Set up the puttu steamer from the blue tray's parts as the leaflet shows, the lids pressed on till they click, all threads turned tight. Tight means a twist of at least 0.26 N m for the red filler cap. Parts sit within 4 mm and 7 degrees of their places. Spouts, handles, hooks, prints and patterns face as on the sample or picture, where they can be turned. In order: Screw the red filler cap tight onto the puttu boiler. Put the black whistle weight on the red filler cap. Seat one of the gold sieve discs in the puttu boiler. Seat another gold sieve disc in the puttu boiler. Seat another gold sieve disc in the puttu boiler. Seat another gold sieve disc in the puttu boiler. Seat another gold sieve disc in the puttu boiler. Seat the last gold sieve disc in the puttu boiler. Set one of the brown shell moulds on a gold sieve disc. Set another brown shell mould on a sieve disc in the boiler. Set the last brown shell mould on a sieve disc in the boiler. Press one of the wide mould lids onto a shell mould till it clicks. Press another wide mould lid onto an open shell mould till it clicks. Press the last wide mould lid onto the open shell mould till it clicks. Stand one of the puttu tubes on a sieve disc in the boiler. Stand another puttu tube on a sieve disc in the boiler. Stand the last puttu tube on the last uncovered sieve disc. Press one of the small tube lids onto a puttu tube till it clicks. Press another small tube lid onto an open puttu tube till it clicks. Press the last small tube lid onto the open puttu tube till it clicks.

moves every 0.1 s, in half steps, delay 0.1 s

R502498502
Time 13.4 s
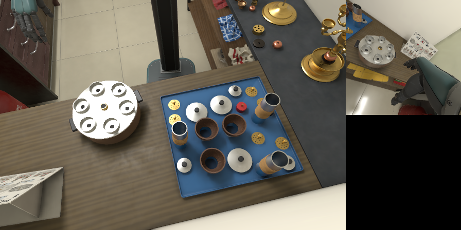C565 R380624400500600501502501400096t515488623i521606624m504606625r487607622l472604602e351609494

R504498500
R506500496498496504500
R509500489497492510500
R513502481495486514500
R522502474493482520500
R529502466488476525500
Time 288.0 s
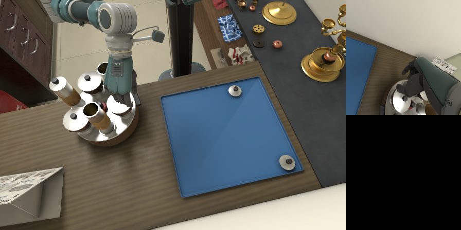C565 R463636332502600500485501401018t515523624i515570625m507543574r490540566l478539560e401606406

R621544523500482500500e548470443
R620544529500482500500e552474442
R620542537500482500500e556476442
R617540543500482500500e567478441
R615540547500484500500e573480441
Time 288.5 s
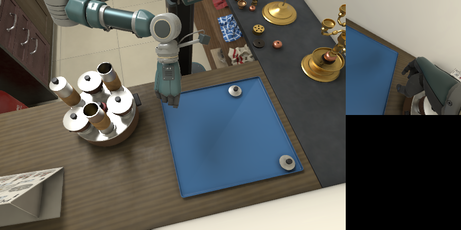C565 R495647338501600501501501400018t515523624i515570625m507543574r490540566l478539560e415596390

R612542552500484500500e583486442
R612542558500484500500e588490444
R610540562500484498500e598496449
R605540566500486498500e602496455
R603542570500486500500e611502460
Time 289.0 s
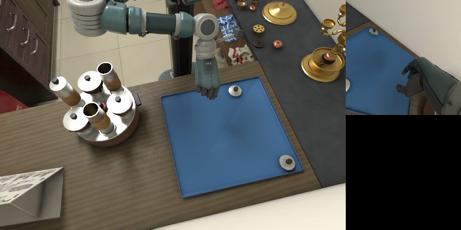C565 R527660353500600501517501401018t515523624i515570625m507543574r490540566l478539560e445592372

R599548573500486500500e613516464
R593554573500488500500
R576564564500490500500
R560570551500490500500
R536564533500492500500
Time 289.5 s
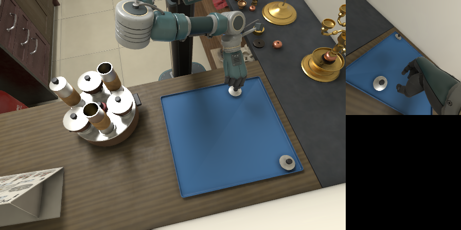C565 R549673370499600501527501404018t515523624i515570625m507543574r490540566l478539560e469597366

R517550517
R506528506500498498500
R504512504
R502502502
hold
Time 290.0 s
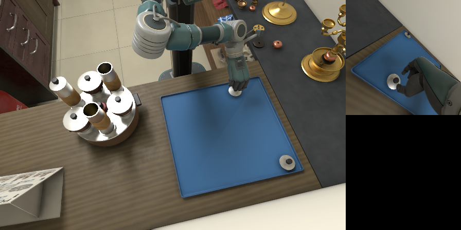C565 R554684374500600501531501405018t515523624i515570625m507543574r490540566l478539560e477604365

hold
R502514502
R504528500498500502500
R504532500
R504528500
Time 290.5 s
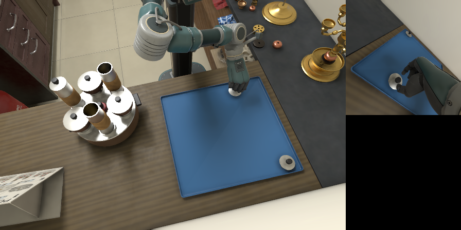C565 R555688374499600501531501405018t515523624i515570625m507543574r490540566l478539560e478606364

R502524502
R500518502
R500510502
hold
hold
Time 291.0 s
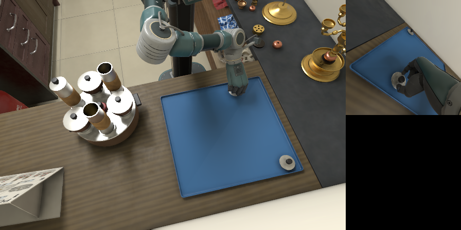C565 R555693373499600501531501405018t515523624i515570625m507543574r490540566l478539560e479610364

hold
Rt500504500i500495500
R502500502
R502502502i500495500
Rt500503500i500495500
Rt500503500i500495500
R500498504i500495500
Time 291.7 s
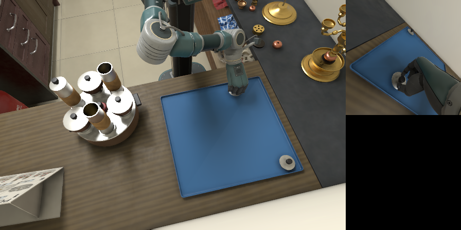C565 R555693373499600501531501405011t515527624i515564626m507543574r490540566l478539560e480610364

R500496504t500498500i501494500
R500490502i501494500
R500476500t500506499i501494498
R498460498500502500500t501519495i502487494m500500498r500501498l501501498
R483438485500504500500t503529490i504479490m500500497r500500497
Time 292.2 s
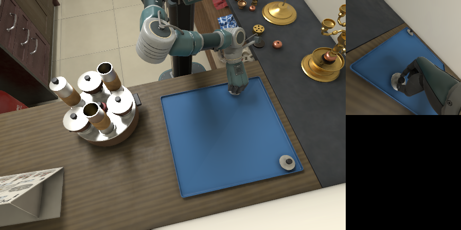C565 R555690373499600501531501405008t515527624i516558625m507543574r490540566l478539560e478607364

R464422469500508500500t504529489i505475488m500500497r500500497l501500497
R439420453500510500500m500500497r500500497l501500497
R422428442500512500500m500500497r500500497
R413436435500512500500m500500497r500500497l500500498e388460528
R409442435500514500500m500500497r500500497l500500498
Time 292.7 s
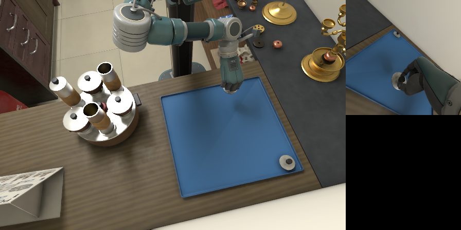C565 R543672364500600501524501403006t515530624i516558625m507544570r490540562l479539556e461597367

R404444437500514502500
R402446439500514502500m500500497r500501497l500501498
R402446443500516502500
R400444444500516500500m500500497l500501498
R400444448500516500500e418504554
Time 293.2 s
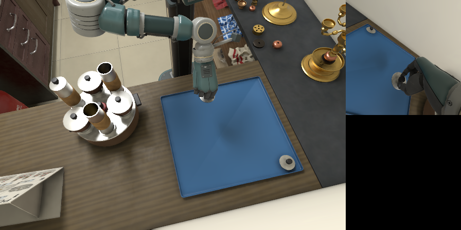C565 R517658347500600501511501401006t515530624i516558625m507544565r490541558l478540553e433593378

R397444454500516500500m500501498r500501499l500501499e428506555
R395442458498518502500e434512553
R395442460498518502500e440518552
R392442464500518502500r499501499e448522548
R392442468500516500500e454524547
